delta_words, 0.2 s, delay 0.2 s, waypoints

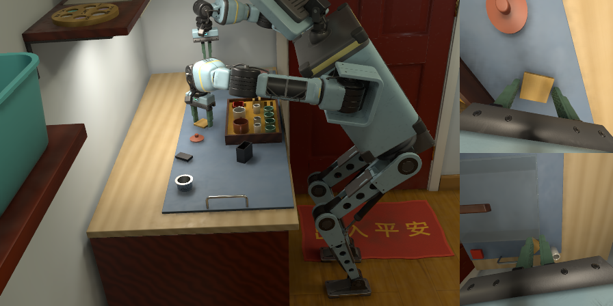R -156 775 2138, 0 100 0, -99 0 -11, 13. L -172 909 1763, 0 100 0, -78 0 63, 66. Base. Camera 931, -4 52 86, 100 7 0

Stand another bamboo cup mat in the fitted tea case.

R right 1 up 1 near 3 cw 1 L up 3 cw 1 close 21 B500500500
